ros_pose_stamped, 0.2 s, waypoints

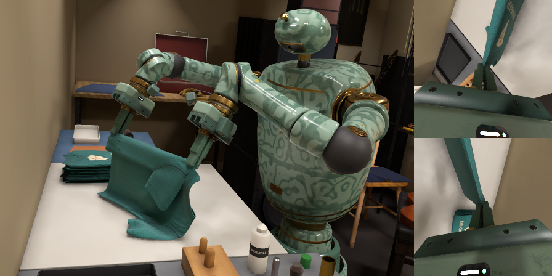R 654 -102 177, 49 12 -86, 83 23 51, 4. L 573 195 180, 50 13 -86, -82 -23 -52, 4. Base. Camera 975 939 443, -49 -84 -24, -87 48 9
right_pose: {position: {x: 0.6537, y: -0.1024, z: 0.1772}, orientation: {x: 0.584, y: 0.768, z: 0.205, w: 0.163}}
right_gripper: {position: 0.0038}
left_pose: {position: {x: 0.5727, y: 0.1954, z: 0.1802}, orientation: {x: -0.767, y: 0.583, z: -0.165, w: 0.212}}
left_gripper: {position: 0.0039}
base: {forward: 0.0000, left: 0.0000, turn_left: 0.000}

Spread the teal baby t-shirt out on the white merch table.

right_pose: {position: {x: 0.6362, y: -0.1069, z: 0.1606}, orientation: {x: 0.586, y: 0.769, z: 0.202, w: 0.158}}
right_gripper: {position: 0.0000}
left_pose: {position: {x: 0.5560, y: 0.1916, z: 0.1636}, orientation: {x: -0.768, y: 0.584, z: -0.163, w: 0.209}}
left_gripper: {position: 0.0011}
